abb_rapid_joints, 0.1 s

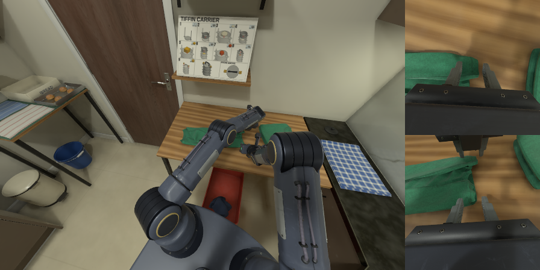R joints -40 66 -30 95 -24 -22 31, 613 45 44, 68 36 -64, 42 -90 -6, 37. L joints -14 83 -6 28 -36 61 50, 751 105 42, 34 24 -91, 43 -90 -8, 41. Torso joints 548. Base. Head 29 49. Camera 43 38 719, 58 32 -75, 48 -88 0
T_ROB_R: MoveAbsJ [-39.8,66.4,-29.9,95.4,-24.0,-22.4,31.3], vmax, fine, tool0;
T_ROB_R: g_MoveTo 36.6;
T_ROB_L: MoveAbsJ [-14.0,82.6,-5.9,27.5,-36.2,61.3,49.9], vmax, fine, tool0;
T_ROB_L: g_MoveTo 41.0;
Set_torso [547.8];
Set_base [0.0,0.0,0.0];
Set_head [28.7,48.7];

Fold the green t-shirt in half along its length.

T_ROB_R: MoveAbsJ [-39.4,66.1,-29.5,95.6,-24.4,-22.6,31.4], vmax, fine, tool0;
T_ROB_L: MoveAbsJ [-14.0,83.5,-6.1,26.6,-36.2,61.6,50.0], vmax, fine, tool0;
Set_base [0.1,0.0,0.0];
Set_head [28.8,48.7];
